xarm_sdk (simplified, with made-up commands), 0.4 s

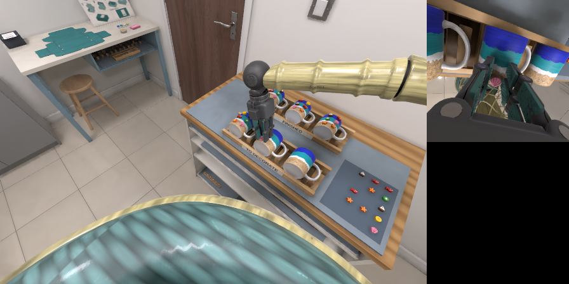R 591 95 916, -9 -37 -93, -22 -90 38, 24. Base. Camera 114 38 1440, 52 31 -80, 52 -86 0
arm.set_servo_cartesian([591.1, 94.8, 916.2, 157.9, 0.0, -13.8])
arm.set_gripper_position(180)
base.move(0.0, 0.0, 0.0)

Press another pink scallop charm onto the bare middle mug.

arm.set_servo_cartesian([592.3, 100.1, 928.0, 157.8, -0.1, -13.8])
base.move(-0.1, 0.0, 0.0)
